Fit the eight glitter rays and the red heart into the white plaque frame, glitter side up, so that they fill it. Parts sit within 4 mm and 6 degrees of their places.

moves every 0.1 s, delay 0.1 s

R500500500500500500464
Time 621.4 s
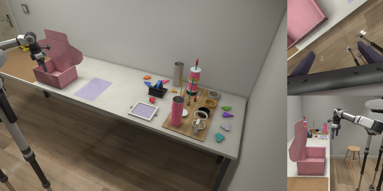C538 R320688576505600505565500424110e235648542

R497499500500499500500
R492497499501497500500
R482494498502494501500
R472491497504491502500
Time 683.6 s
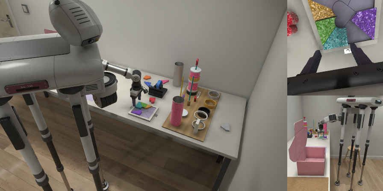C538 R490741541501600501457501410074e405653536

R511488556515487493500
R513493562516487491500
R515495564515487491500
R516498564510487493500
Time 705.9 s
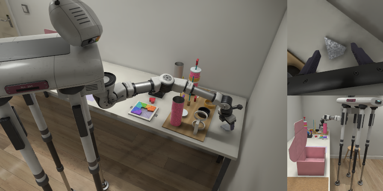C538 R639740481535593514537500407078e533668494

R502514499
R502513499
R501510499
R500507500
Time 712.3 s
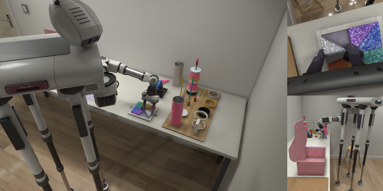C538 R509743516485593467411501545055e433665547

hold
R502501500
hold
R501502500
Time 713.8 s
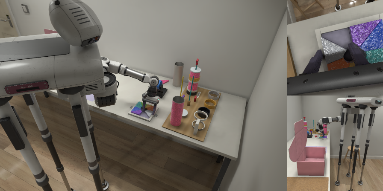C538 R510745516484593467411501545068e434666547

R500496500
R500490500
R503480497501500498500
R507469490503500496500
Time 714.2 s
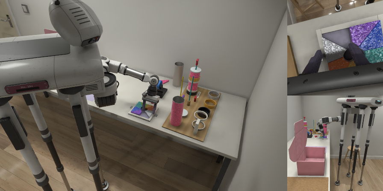C538 R510743516485593467411501545068e433665547

R513458482506501493500
R518451475508501491500
R522446471510501489500
R525444469511500488500
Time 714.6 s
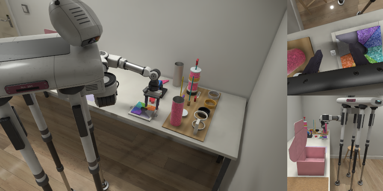C538 R516725508494597476412506546068e434656547

R527444469511500488500
R529445470511500487500
R531447472511500487500
R532449473511500488500e533467492
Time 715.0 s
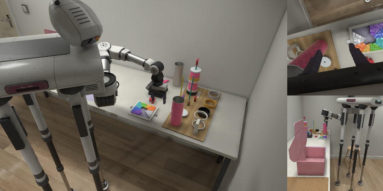C538 R525705497509599490413513548068e441641546

R531456477510499489500e537483495
R528465482508499491500e534491496
R522475488505499493500e526493495
R516483492504499495500e519496497
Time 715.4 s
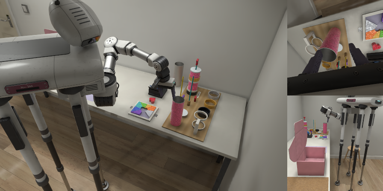C538 R538686486525597505416520550068e455632543

R509491495e512501499
hold
hold
hold
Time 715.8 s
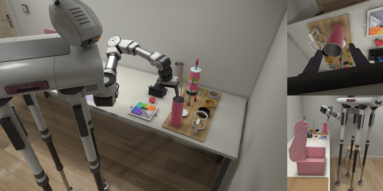C538 R541682484528596508416521550068e460631542

hold
B501501503
B501503511
B502506523
B502510537
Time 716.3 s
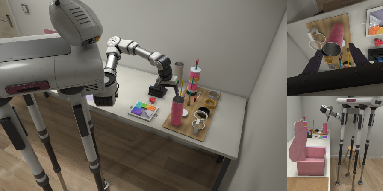C538 R541682486528596508415521549068e459631544

B503513549
B504516559
B504518567
B504520573
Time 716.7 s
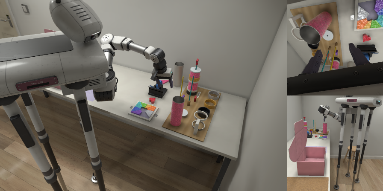C538 R534682510527596512410521538068e445631556

B504521577
B505522579
B505522579
B505521577
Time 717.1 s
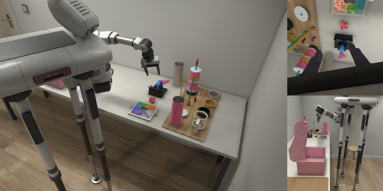C538 R516682548524596517404521518068e419631574

B504519572
B504517565
B503515556
B503512546
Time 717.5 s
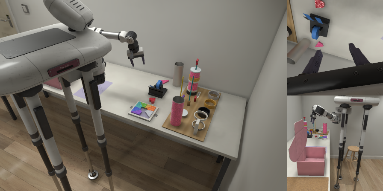C538 R491682579520596521402521497068e391631585

B502509534
B502506521
hold
hold
